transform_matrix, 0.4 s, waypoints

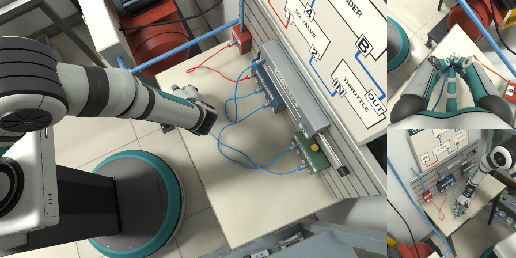R 502 220 69, -24 65 -72, 97 12 -22, 9, tips 0 -12 147, 11 -4 147, 7 10 147, -7 11 148, -12 -5 147. Camera 594 -171 884, -8 31 -95, 96 -23 -16
matrix: 0.054 0.969 -0.240 0.502 0.750 0.119 0.650 0.220 0.659 -0.215 -0.721 0.069; gripper: 0.009; thumb: 0.000 -0.012 0.147; index: 0.011 -0.004 0.147; middle: 0.007 0.010 0.147; ring: -0.007 0.011 0.148; little: -0.012 -0.005 0.147

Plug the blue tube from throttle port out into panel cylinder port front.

matrix: 0.054 0.969 -0.240 0.503 0.750 0.120 0.650 0.221 0.659 -0.215 -0.721 0.069; gripper: 0.000; thumb: 0.000 -0.011 0.147; index: 0.011 -0.003 0.146; middle: 0.007 0.008 0.146; ring: -0.006 0.007 0.147; little: -0.009 -0.002 0.146
